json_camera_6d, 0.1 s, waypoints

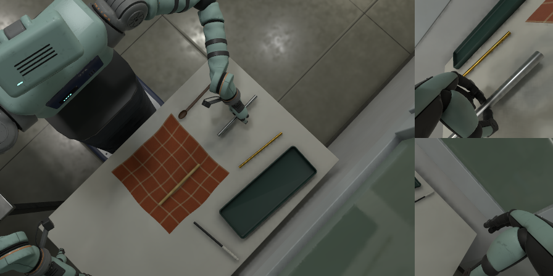R -331 319 1009, 0 13 99, 72 69 -9, 81, tips 13 -10 103, 18 89 104, 3 90 105. L 110 -79 1452, 0 13 99, -75 -66 8, 3, tips 15 -27 90, 16 -49 91, 5 -36 55. Base. Camera 1451, 0 -13 -99
{"right": {"position": [-0.331, 0.319, 1.009], "rotation": [0.697, -0.711, 0.093, 0.717, 0.691, -0.088], "gripper": 0.081, "thumb": [0.013, -0.010, 0.103], "index": [0.018, 0.089, 0.104], "middle": [0.003, 0.090, 0.105]}, "left": {"position": [0.110, -0.079, 1.452], "rotation": [-0.662, 0.743, -0.097, -0.749, -0.657, 0.085], "gripper": 0.003, "thumb": [0.015, -0.027, 0.090], "index": [0.016, -0.049, 0.091], "middle": [0.005, -0.036, 0.055]}, "base": [0.000, 0.000, 0.000]}

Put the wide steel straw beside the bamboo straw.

{"right": {"position": [-0.331, 0.319, 1.009], "rotation": [0.697, -0.711, 0.093, 0.717, 0.691, -0.088], "gripper": 0.081, "thumb": [0.013, -0.010, 0.103], "index": [0.018, 0.089, 0.104], "middle": [0.003, 0.090, 0.105]}, "left": {"position": [0.099, -0.071, 1.414], "rotation": [-0.662, 0.742, -0.103, -0.749, -0.656, 0.090], "gripper": 0.000, "thumb": [0.015, -0.029, 0.090], "index": [0.016, -0.046, 0.090], "middle": [0.005, -0.037, 0.055]}, "base": [0.000, 0.000, 0.000]}
